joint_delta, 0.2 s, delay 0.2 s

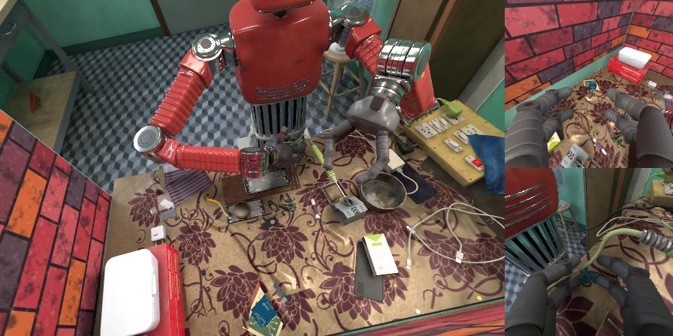R joints 83 43 -75 112 127 -71 21, 387 -25 31, -52 65 -56, 78 62 0, 23, tips 18 -19 147, 18 20 147, -18 20 147, -18 -20 147. L joints 87 16 -33 102 55 -86 105, 661 -5 290, 61 -61 -50, -71 -70 -1, 50, tips 18 33 147, 18 -33 147, -18 -33 147, -18 33 147. Torso joints 216. Camera 904 -186 744, -55 1 -84, 18 98 -11

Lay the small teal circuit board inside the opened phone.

R501504504493505491493497t500501500i500499500m500495499r500505498 Li500500500m500500500r500501500
